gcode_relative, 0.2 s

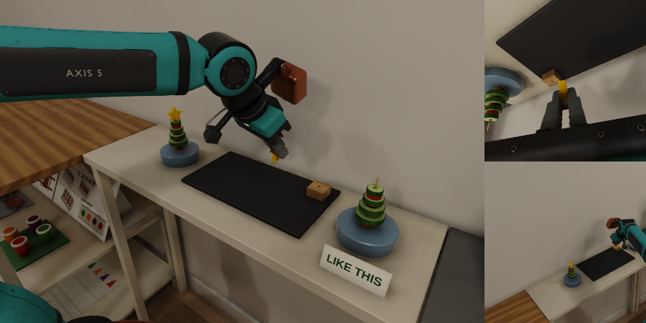R 451 -239 135, 49 -23 -84, 45 89 2, 11. Camera -76 -454 429, 76 43 -49, 48 -87 -3

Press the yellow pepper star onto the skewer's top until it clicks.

G91 G1 X-5.1 Y-47.9 Z11.0 A0.2 B0.1 C-6.0 S0.0
